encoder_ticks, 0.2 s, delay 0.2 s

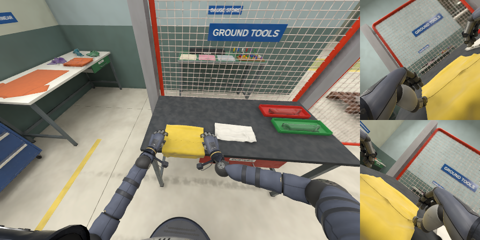R joints 44 39 -92 94 -52 -51 116, 581 -97 894, 68 20 -71, 68 20 71, 26, tips 15 26 124, 21 67 125, 4 67 125, -13 68 122, -28 70 109. L joints -3 11 -15 97 1 -9 9, 575 139 893, 68 -17 -71, -69 17 -70, 26, tips 15 -26 124, 21 -67 125, 4 -67 125, -12 -68 122, -28 -70 109. Torso joints 796. Base. Head 5 45. Camera 131 7 1510, 70 6 -71, 9 -100 0
2548,2488,1003,3123,1452,1473,3371,26,15,26,124,21,67,125,4,67,125,-13,68,122,-28,70,109,2017,2175,1883,3148,2055,1941,2156,26,15,-26,124,21,-67,125,4,-67,125,-12,-68,122,-28,-70,109,796,0,0,2048,2104,2560

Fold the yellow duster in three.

2535,2521,1006,3202,1462,1439,3330,26,15,26,124,21,67,125,4,67,125,-13,68,122,-28,70,109,1968,2179,1893,3223,2051,1920,2155,27,15,-26,125,20,-67,126,4,-68,125,-12,-68,122,-27,-70,109,796,0,0,2048,2104,2560
